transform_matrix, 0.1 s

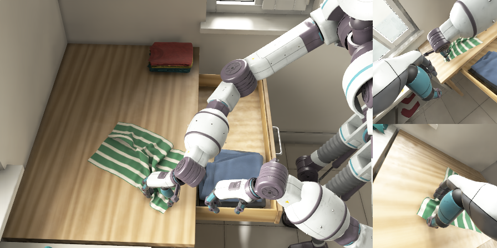R 766 262 137, 1 0 -100, 87 -50 1, 70, tips 21 13 153, 30 103 155, 6 104 154. L 530 424 330, 0 0 -100, -97 26 0, 45, tips 22 -25 153, 30 -91 154, 6 -91 155. Base. Camera 681 1231 1618, -1 -67 -74, -100 1 1
right matrix: 0.500 0.866 0.008 0.766 0.866 -0.500 -0.001 0.262 0.003 0.007 -1.000 0.137; gripper: 0.070; thumb: 0.021 0.013 0.153; index: 0.030 0.103 0.155; middle: 0.006 0.104 0.154
left matrix: -0.257 -0.966 0.004 0.530 -0.966 0.257 -0.002 0.424 0.001 -0.004 -1.000 0.330; gripper: 0.045; thumb: 0.022 -0.025 0.153; index: 0.030 -0.091 0.154; middle: 0.006 -0.091 0.155
base: 0.000 0.000 0.000

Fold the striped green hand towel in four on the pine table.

right matrix: 0.500 0.866 0.007 0.764 0.866 -0.500 -0.001 0.264 0.002 0.007 -1.000 0.136; gripper: 0.071; index: 0.030 0.104 0.155
left matrix: -0.257 -0.966 0.004 0.531 -0.966 0.257 -0.002 0.424 0.001 -0.004 -1.000 0.330
